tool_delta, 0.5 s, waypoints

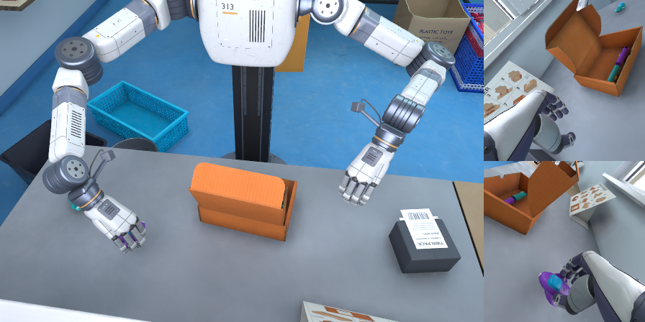R -291 772 460, 0 100 0, 89 0 -46, 35, tips 15 22 124, 21 71 126, 4 74 125, -13 66 121, -27 67 109. L 272 713 555, 0 100 0, 71 0 70, 37, tips 15 -21 124, 21 -73 125, 4 -73 125, -13 -73 122, -27 -76 109. Base. Camera 1608, -1 74 68, 100 1 0

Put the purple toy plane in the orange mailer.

R583508455500499537485t501513497i500490498m500495499r500500500l500500500 L500501500500500500499t500499500i500500500m500500500r500500500l500501500 B500500500
